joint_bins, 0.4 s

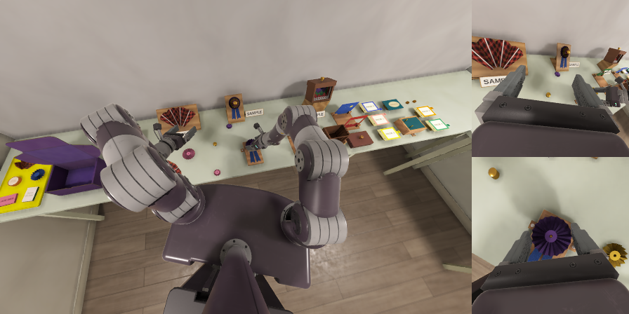R joints -12 56 40 70 112 23 26, 505 -10 72, 29 44 -85, 84 -54 1, 78. L joints 50 1 84 88 -64 -65 -159, 415 332 266, 91 -17 -37, -9 -97 23, 94. Torso joints 852. Camera 3 11 906, 43 7 -90, 16 -99 0

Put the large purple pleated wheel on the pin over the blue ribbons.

128 135 128 122 129 128 126 195 128 128 128 128 128 128 128 255 128
